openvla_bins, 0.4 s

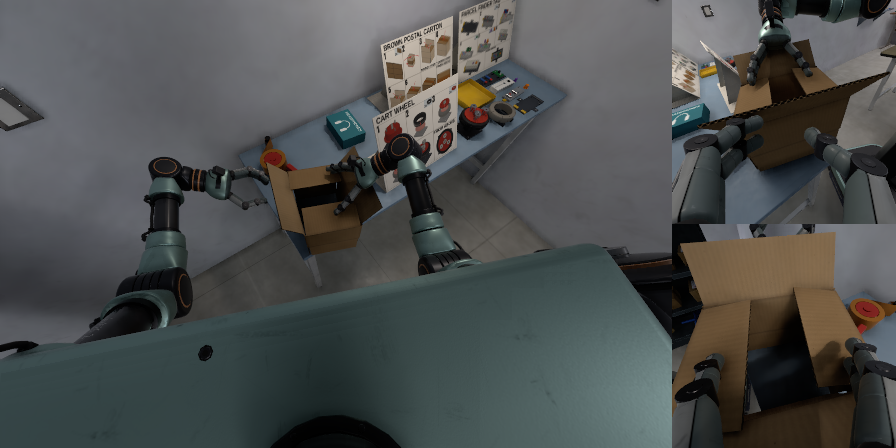R -3 -108 724, -77 34 54, -12 -91 39, 126, tips 0 -76 145, 12 74 146, -12 75 146. L -216 -99 690, 91 10 40, 1 97 -26, 44, tips 0 31 145, 12 -31 147, -12 -30 147. Base. Camera 814, 0 -43 -90

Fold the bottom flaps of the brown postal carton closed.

128 126 124 128 128 128 239 128 129 128 128 128 128 128 128 128 144 138 120 129 125 106 89 128 128 128 128 128 128 128 128 128 128 128 128
